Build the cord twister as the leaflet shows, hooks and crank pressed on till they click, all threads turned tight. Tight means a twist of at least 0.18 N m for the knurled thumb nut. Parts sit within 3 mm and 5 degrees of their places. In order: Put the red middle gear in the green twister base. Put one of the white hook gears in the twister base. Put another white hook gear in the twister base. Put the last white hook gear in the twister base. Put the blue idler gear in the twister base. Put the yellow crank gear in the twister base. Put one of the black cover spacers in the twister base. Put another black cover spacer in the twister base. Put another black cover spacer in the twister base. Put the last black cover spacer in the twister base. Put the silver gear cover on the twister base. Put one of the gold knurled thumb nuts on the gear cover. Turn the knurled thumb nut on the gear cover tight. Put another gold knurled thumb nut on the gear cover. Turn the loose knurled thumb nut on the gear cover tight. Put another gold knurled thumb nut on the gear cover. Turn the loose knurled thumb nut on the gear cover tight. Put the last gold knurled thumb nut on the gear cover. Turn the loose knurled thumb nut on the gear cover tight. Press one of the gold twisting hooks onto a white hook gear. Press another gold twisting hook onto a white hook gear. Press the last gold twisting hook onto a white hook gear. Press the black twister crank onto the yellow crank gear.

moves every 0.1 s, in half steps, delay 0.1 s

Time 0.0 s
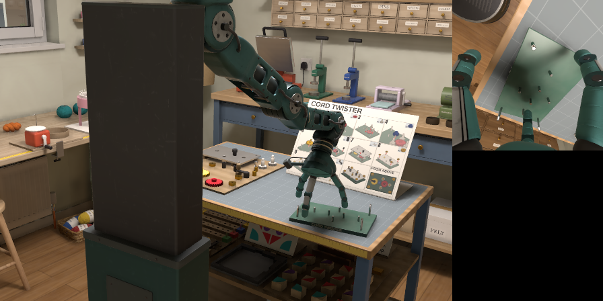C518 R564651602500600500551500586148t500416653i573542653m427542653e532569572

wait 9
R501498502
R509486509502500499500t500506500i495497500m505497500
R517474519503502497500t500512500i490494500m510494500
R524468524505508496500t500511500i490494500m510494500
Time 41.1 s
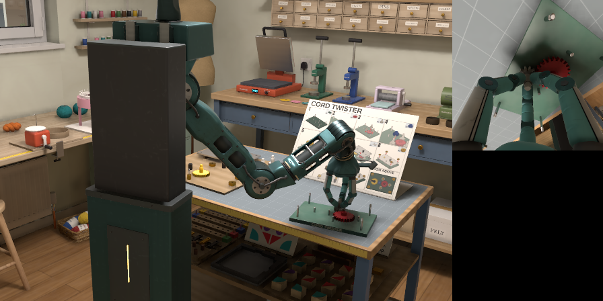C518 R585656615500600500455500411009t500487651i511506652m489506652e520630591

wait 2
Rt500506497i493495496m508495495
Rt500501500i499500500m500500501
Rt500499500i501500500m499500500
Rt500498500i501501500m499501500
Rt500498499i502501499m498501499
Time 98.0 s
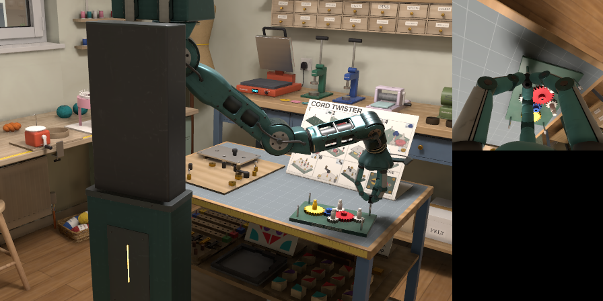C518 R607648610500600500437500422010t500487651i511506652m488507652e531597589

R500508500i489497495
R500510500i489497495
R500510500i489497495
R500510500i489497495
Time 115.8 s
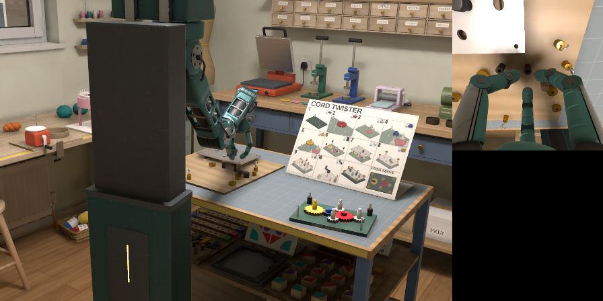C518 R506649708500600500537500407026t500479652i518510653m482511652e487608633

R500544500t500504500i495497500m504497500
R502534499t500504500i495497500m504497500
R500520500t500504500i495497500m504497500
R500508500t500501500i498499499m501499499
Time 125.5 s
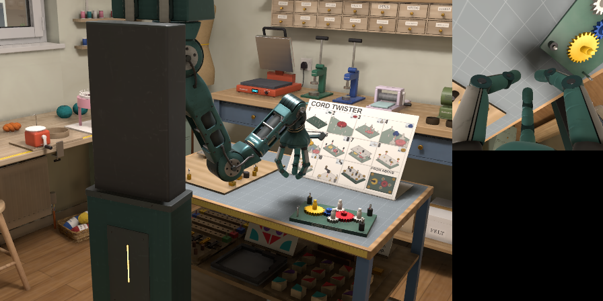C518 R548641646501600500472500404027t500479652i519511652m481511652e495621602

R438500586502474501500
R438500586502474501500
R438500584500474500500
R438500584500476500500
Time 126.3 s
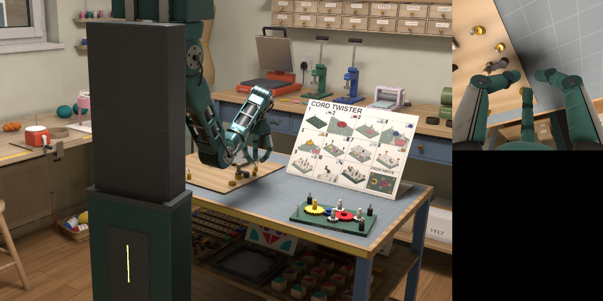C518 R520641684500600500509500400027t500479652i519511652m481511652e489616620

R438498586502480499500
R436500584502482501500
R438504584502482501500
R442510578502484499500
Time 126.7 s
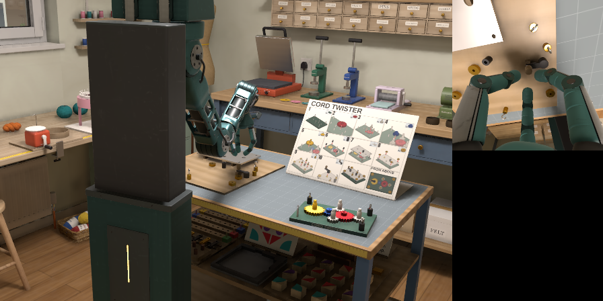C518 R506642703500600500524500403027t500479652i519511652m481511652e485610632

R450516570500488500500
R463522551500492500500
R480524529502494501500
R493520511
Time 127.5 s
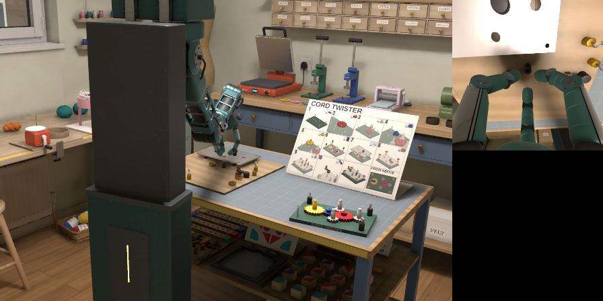C518 R495647717500600500533500406027t500479652i519511652m481511652e482605639

R500510500t500504500i496498500m503498500
R502526499
R501538498t500504500i496498500m503498500
R499544498t500504500i496498500m504498500
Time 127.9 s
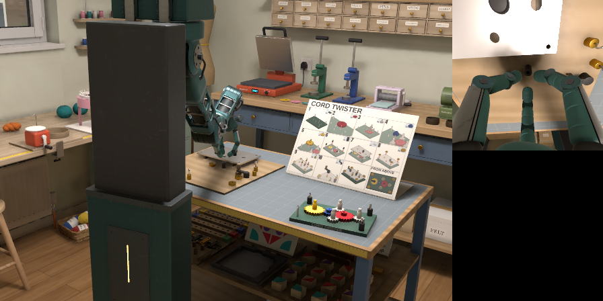C518 R495651717500600500533500406020t500482652i516509652m483510652e482606638

R500540500t500504500i496498500
R500528500t500504500i496498500m504498500
R500514500t500504500i496498500m504498500
Rt500502499i497498498m503499499
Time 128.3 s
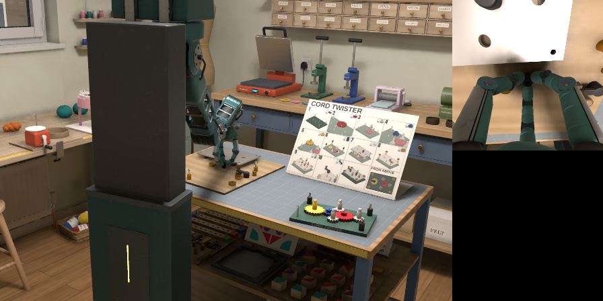C518 R495659717500600500533500406013t500486652i512507653m486508652e482607637

Rt500506497i491495495m508495495
Rt500511494i485492491m514492491
R500502500t500512493i485491490m516491490
Rt500511494
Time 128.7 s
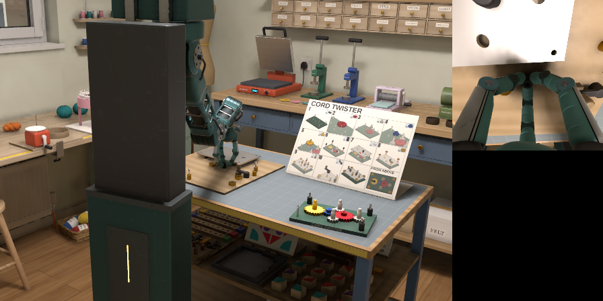C518 R495659717500600500533500406010t500488652i511506652m487507652e482607637

R500498500i486492491
R500482500
R500462500
R504440493
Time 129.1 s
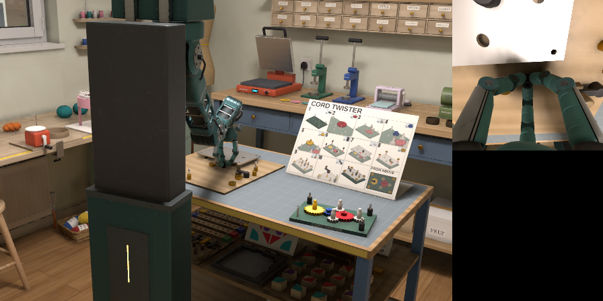C518 R495656717500600500533500406009t500488651i510506651m487507652e482607637

R510428478500502500500
R524440449500506500500
R537462422498508501500
R545480409498510501500
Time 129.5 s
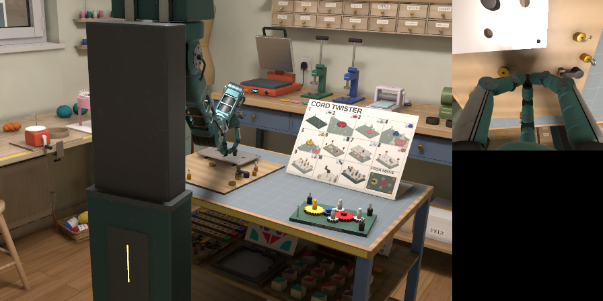C518 R499643709501600501530501405009t500488651i510506651m487508652e484610632

R547492406498512501500i488494493
R547498406498512501500
R547500406498512501500
R547502406498514501500
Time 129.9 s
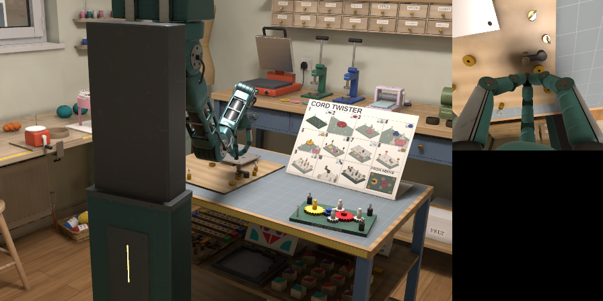C518 R509641688500600501522501402009t500488651i509505651m486508652e486617619

R547502406498516501500
R547502406498518501500i488494494m516490490
R545502407498520501500i488495494m516490490
R545500407500520500500i488495494m516490490
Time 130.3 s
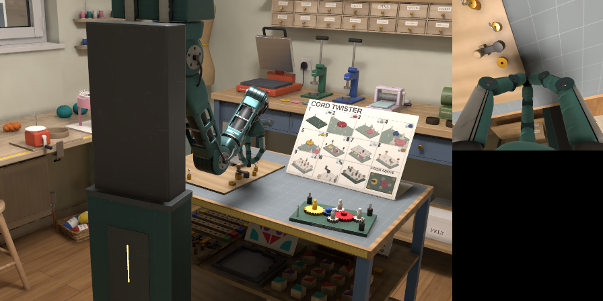C518 R520641668500600501509501400009t500488651i510506651m486508652e487622607

R547500406499522498500i488495493m516490490
R545500407498524499500i488495493m516490490
R545500407498524501500i488495494m516489490
R547500406498526501500t499510495i488495494m516489490
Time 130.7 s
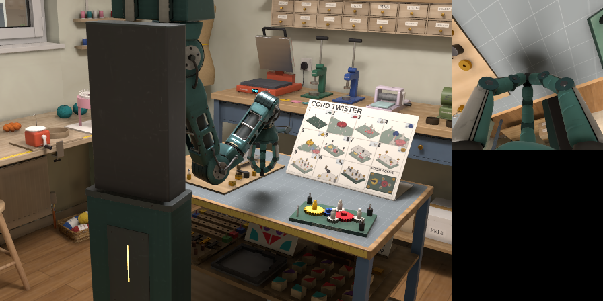C518 R530641647500600501492501400009t500488651i509505651m486508652e486624597

R545502409498526501500t499510495i488495494m516489490
R545502409498528501500t499510495i488495494m516489490
R545502407498528499500t499510495i488496494m516489490
R545502407498528499500t499510495i488496493m516489489
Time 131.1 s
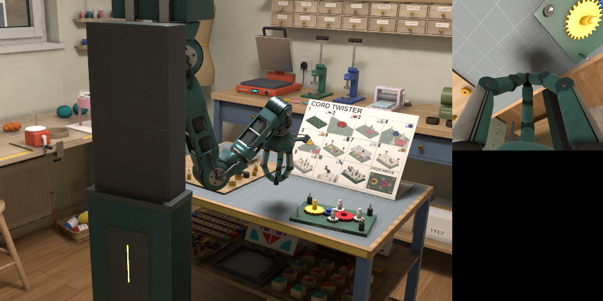C518 R540642627499600501471501404009t500488651i510506651m486508652e487625590

R545504409498528501500t499510495i488496493m516489489
R540512419500524500500t499510495i488496493m517489489
R533520436499518498500t499510495i488496494m516489490
R519524461498512499500t499508496i491498496m514490491
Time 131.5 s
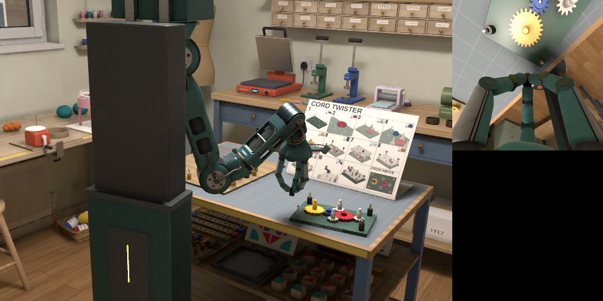C518 R550644608499600501453501412009t500488651i509505651m486508652e489625585

R507524483t499506497i492499497m513491492
R501516498t499506497i493499497m513491492
Rt499506497i493499497m514490491
Rt499506497i493499497m514490491
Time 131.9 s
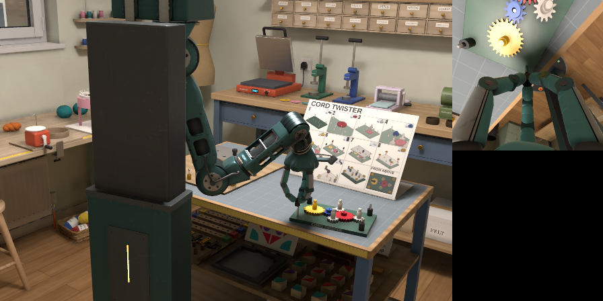C518 R552648604500600500450500413010t500488651i510506651m486508652e488625584

R500500500t499506497i493499497m514490491
Rt499506497i493499497m514490491
R502500501t499506497i493499497m514490491
R504502501t499506497i493499497m514490491
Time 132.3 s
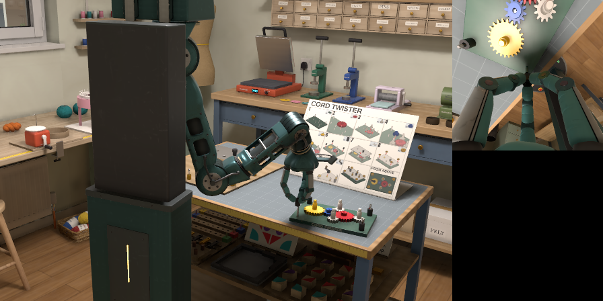C518 R552648604500600500450500413010t500488651i510506651m487508652e487625584

R504506501t499506497i493499497m514490491
R502508499t499506497i493500497m514490491
R498510501t499506497i493500497m514490491
R498512501t499506497i493500497m514490491
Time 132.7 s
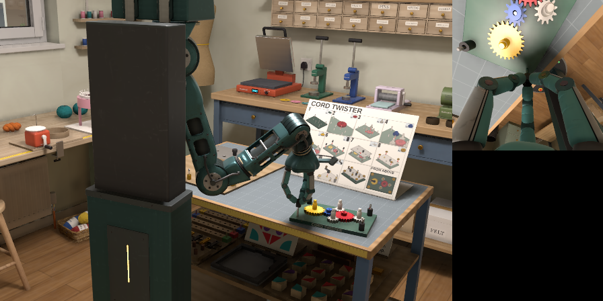C518 R552649604500600500450500413010t500488651i510506651m487508652e487625584

R500512500t499506497i493500497m514490491
R500512500t499506497i493500498m514490491
R500512500t499506497i493500498m514490491
R500510500t499506497i493500498m514490491
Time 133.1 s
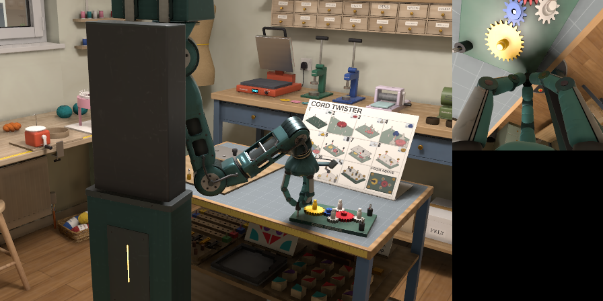C518 R552652604500600500450500413010t500488651i511506651m487508651e486626584

R500510500t499506497i493500497m514490491
R500510500t499506497i493500497m514490491
R500510500t499506497i493500497m514490491
R500512500t499506497i493500497m514490491
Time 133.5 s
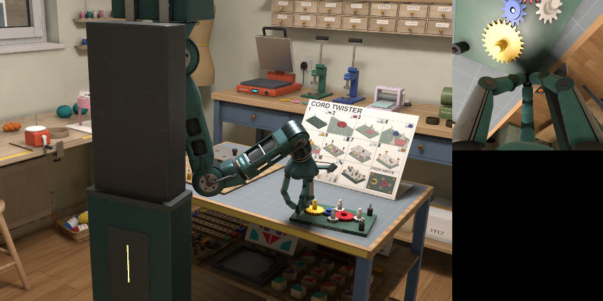C518 R552654604500600500450500413010t500488651i510506651m487508651e485626584

R500512500t499506497i493500498m514490491
R500512500t499506497i493500498m514490491
R500510500t499506497i493500498m514490491
R500506500t499506497i493500497m514489491
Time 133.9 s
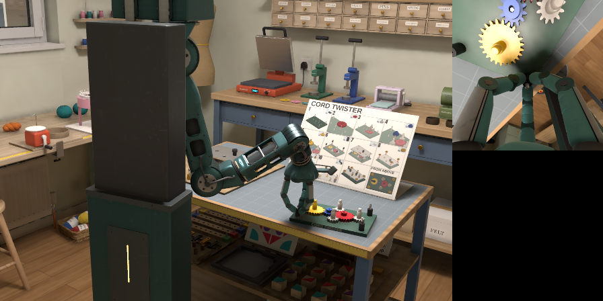C518 R552656604500600500450500413010t500488651i511506652m487508651e484626584

Rt499506497i493500497m514490491
Rt499508496i491499496m515489490
Rt499509496i489499495m517488489
Rt499507497i491499496m513490492
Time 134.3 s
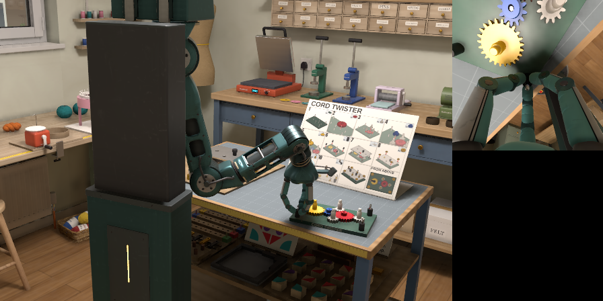C518 R552657604500600500450500413010t500488651i510506651m487508651e484626584

Rt500502499i497500499m505497498
Rt500499500i501500500m499500500
Rt500498500i502501500
Rt500498500i502501500m499501500
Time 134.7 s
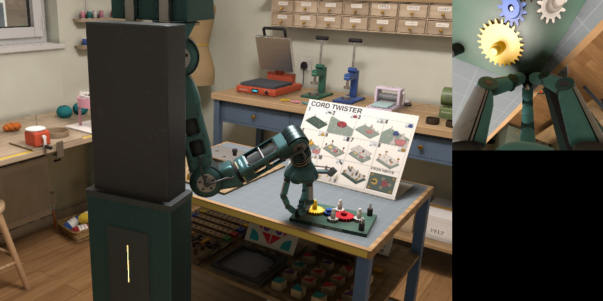C518 R552657604500600500450500413013t500486652i511506652m485509652e484626584

Rt500498500i502501500m498501500
Rt500494500i506504500m495503500
Rt500490501i509505501m492505500
Ri508505501m494503501
